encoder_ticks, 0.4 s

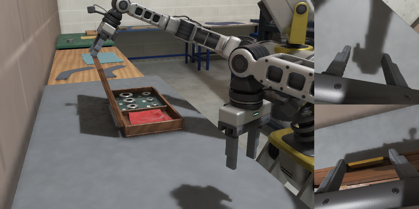R joints 115 59 -92 68 90 -78 8, 589 -442 275, 57 1 -82, 2 -100 0, 80. L joints 106 67 -89 128 -75 99 -3, 328 245 142, 0 0 -100, 91 40 0, 58. Torso joints 360. Base. Camera 639 755 470, -23 -91 -34, -97 25 -2
3354,2720,1000,2817,3071,1160,2134,80,3258,2806,1037,3506,1196,3173,2009,58,360,0,0,2048

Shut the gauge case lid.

3355,2722,1001,2820,3071,1158,2135,54,3258,2806,1037,3507,1196,3173,2010,58,360,0,0,2048
